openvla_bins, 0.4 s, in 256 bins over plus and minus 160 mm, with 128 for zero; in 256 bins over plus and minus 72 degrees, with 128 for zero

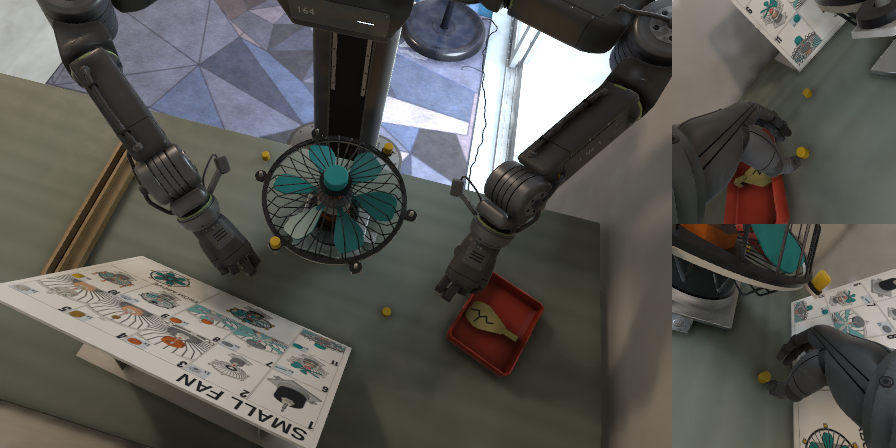R -166 59 721, -3 43 90, 71 65 -28, 29, tips 13 18 104, 20 60 105, 5 60 105, -8 34 56, -18 33 50. L 198 96 718, -3 43 90, 49 -78 39, 29, tips 13 -19 104, 20 -60 105, 5 -60 105, -8 -34 55, -18 -33 49. Base. Camera 732, 4 -42 -90

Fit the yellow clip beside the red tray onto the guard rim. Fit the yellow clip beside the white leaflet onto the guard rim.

127 136 146 128 128 128 93 128 128 128 128 128 128 128 128 128 128 128 128 128 128 128 128 138 146 128 128 128 90 128 128 128 128 128 128 128 128 128 128 128 128 128 128 128 128 128 128
